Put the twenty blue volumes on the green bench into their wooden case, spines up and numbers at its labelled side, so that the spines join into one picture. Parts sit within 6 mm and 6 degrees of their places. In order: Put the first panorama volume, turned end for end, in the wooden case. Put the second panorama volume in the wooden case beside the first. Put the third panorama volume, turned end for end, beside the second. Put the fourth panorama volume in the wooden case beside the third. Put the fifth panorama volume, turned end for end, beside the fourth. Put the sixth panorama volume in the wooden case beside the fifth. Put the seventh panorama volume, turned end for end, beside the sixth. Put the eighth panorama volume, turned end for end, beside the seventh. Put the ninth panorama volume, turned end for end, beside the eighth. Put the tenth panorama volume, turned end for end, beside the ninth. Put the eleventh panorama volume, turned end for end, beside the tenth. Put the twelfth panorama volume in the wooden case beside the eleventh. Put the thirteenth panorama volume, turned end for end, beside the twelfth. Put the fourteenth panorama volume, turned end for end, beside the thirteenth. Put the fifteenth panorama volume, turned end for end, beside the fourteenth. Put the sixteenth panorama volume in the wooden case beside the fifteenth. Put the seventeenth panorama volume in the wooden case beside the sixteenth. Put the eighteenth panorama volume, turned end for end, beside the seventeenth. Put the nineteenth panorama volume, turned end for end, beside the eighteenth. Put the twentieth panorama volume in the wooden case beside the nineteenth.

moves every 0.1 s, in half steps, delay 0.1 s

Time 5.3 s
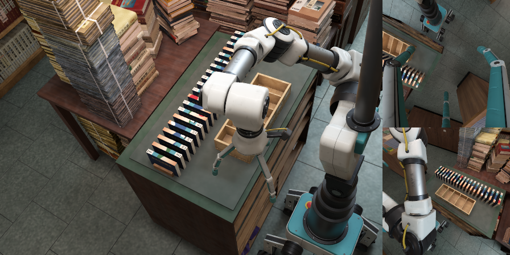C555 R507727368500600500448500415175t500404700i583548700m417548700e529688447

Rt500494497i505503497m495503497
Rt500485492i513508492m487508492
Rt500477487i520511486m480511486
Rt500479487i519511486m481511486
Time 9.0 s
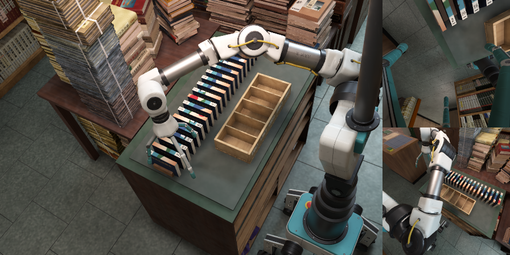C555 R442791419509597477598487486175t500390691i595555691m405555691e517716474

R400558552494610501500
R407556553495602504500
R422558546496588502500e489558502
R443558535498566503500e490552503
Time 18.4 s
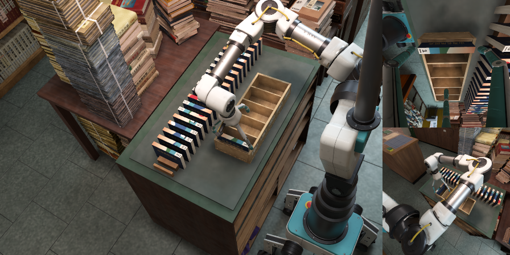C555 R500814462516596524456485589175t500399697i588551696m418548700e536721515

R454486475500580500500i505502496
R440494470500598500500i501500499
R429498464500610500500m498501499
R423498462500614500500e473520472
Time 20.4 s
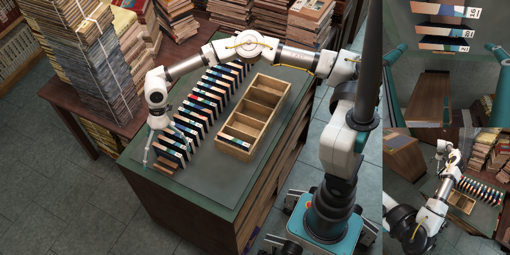C555 R422814440486596475551485415175t500390691i595555691m405555692e517733488

R500510500
hold
hold
hold
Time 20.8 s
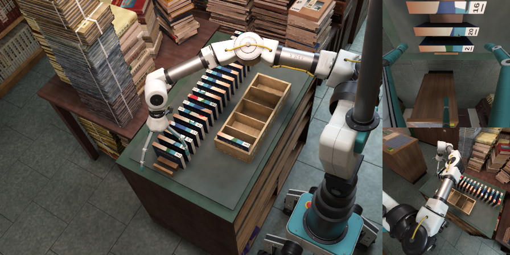C555 R421816441485595474549485414175t500390691i595555691m405555692e517734488

R502510497t500503502i498499502m504498503
R502520497t500508506i493496506m509495506
R502530497t500512507i490494507m512493507
R501528498t500512506i489494506m511494505
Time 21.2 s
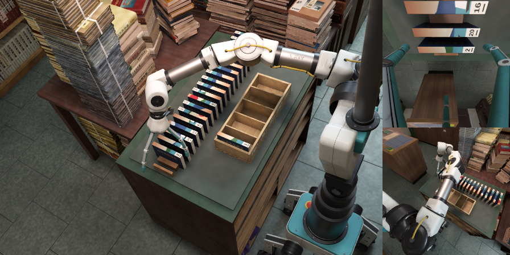C555 R422819440485595474549485414175t500398697i589551696m413550697e517736488

R501520498t500513503i489494503m509495502
Rt500510501i491495502m509495501
Rt500511500i491495500m510494500
Rt500499500i491495500m505497500
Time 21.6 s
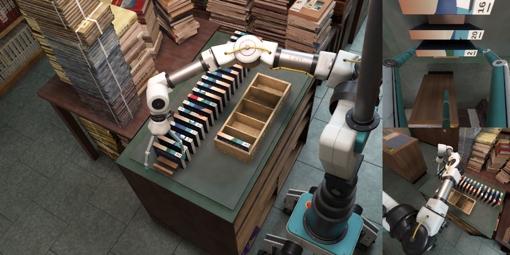C555 R422822441485595474549485414163t500412699i577545699m426543700e517737488

Ri500500501m504498500
R501494498t500507501i496496502m503498501
R501484498t500515502i492494503m509495502
R501466496i486491503m510494502
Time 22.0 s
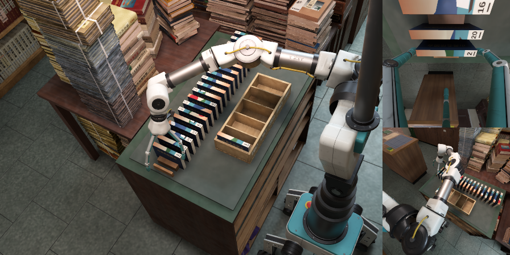C555 R422822441485595474549485414156t500414699i577547699m432539700e517737488

R501432496t500508502i484488504
R504402498i488488504m504498501
R517378501t500508502i489487504
R538370503
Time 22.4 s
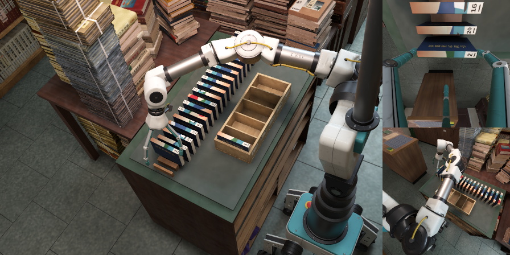C555 R422807440484595474549485414149t500414699i574547700m440535702e518729489

R571384509
R603408513
R631442519e584420594
R647468521e592436597
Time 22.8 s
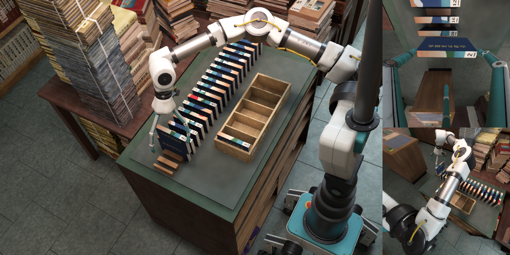C555 R438790443484595475549486414149t500414699i574547700m440535702e529713502

R656488523t500510502i491487503e599448595
R659496523
R659498523
R655498520
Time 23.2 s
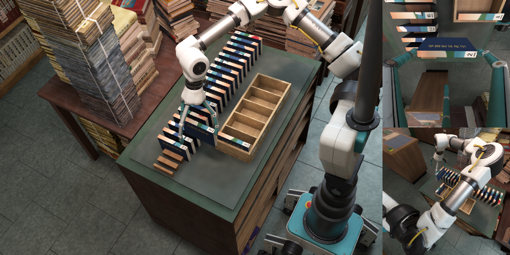C555 R465789447483595475549486414149t500414699i574547700m440535702e548704518

R644500519500500497500
R628502517
R596508513
R564512506
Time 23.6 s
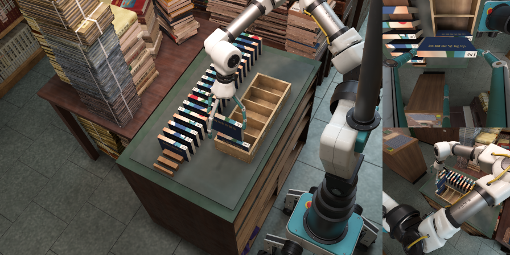C555 R489789451483595474549485414149t500414699i574547700m440535702e565701528

R532514501
R511510498
R504506498
hold
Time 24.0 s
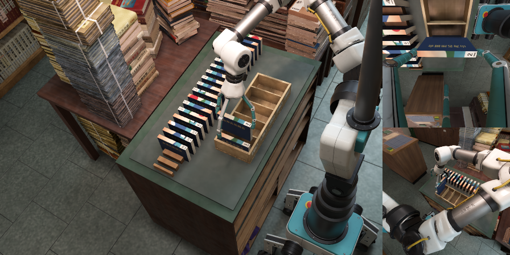C555 R493792451484595474549485414149t500414699i574547700m440535702e567702530

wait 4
R500496497
R498496496
hold
Rt500511502i491486502
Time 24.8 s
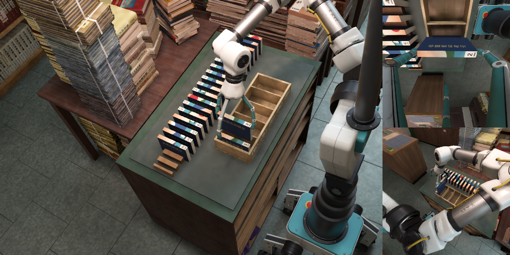C555 R493792451484595474549485414149t500414699i574547700m440535702e566702530

hold
hold
hold
R503504500499498502500
R504510501497496500500
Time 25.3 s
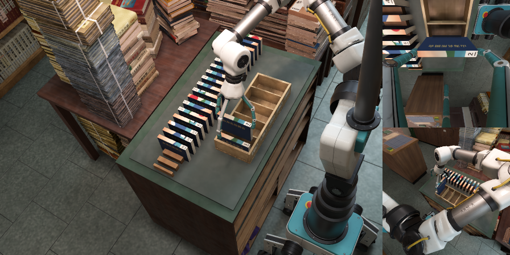C555 R493792451484595474549485414149t500415699i576546699m440535702e566703530

R504522501i489487504
R501532498
R499542494
R499548494e486518502
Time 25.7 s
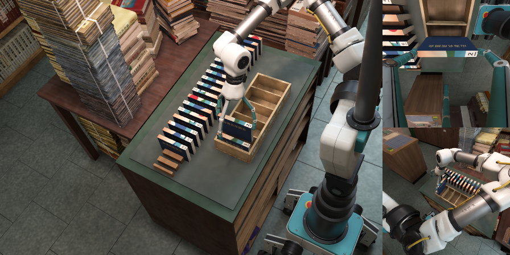C555 R493796451485595472550483415149t500415699i576547699m440535702e565706531

R499554494e486520505
R499556494499500502500i488488503e486526505
R500560493498500503500e488528506
R499562494498500503500e488534509
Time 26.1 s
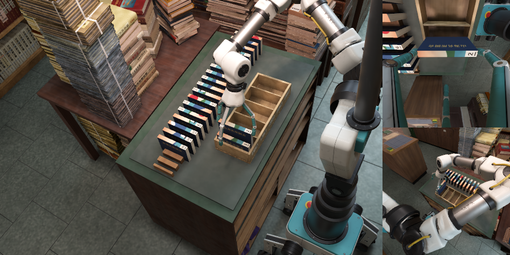C555 R493807451484595472551483415149t500415699i576547699m440535702e562710531

R499556494498500503500e492532511
R501548496496500502500e493536510
R500534497e497522508
R501524498500500500500e496516505
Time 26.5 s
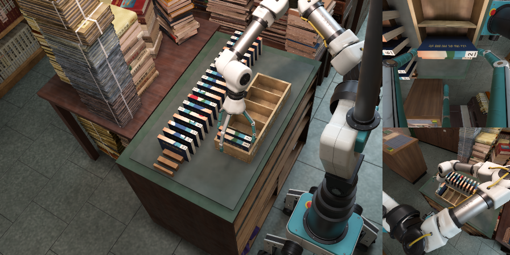C555 R492817450483594470551482416149t500415699i575547699m440535702e560715533

R500510497
hold
hold
hold
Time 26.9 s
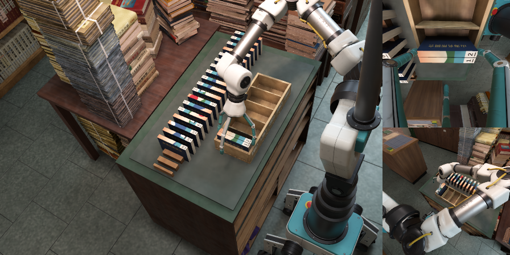C555 R492819450483594470551482416149t500415699i575547699m440535702e560715532

R501500496t500505501i494494502
Rt500499500i500500501
Ri501500500m499501500
R501498498t500498500i502500500m498501500
R501492498t500498500i502500500m497502500
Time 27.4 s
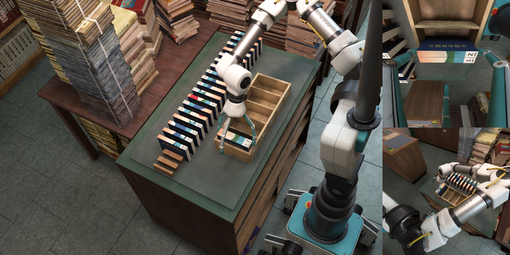C555 R492819450483594470551482416152t500413699i577548699m439535702e559715532

R501484498t500498500i502501500m497502500
R502464504t500493500i506502499m486508499
R503452512t500488498i511504496m479512497
R507454538t500485495i514505493m477513493
